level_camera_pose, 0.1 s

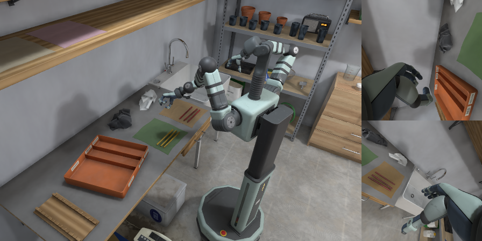R 378 762 1528, -1 100 0, -67 -1 74, 81, tips 13 -10 103, 18 89 104, 3 90 105, -11 90 102. L -81 901 1260, -43 77 -48, 85 17 -49, 13, tips 14 -21 91, 14 -58 92, 5 -36 62, -8 -34 56. Base. Camera 2039, 2 62 78, 100 -3 0
R594691632499600500433499574081t500500500i500500500m500500500r500500500 L480725565457577452585517451013t500500500i500500500m500500500r500500500 B500500500

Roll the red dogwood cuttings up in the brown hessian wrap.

R595691634499600500433499574081 L480725566457576452585516451013 B526462534
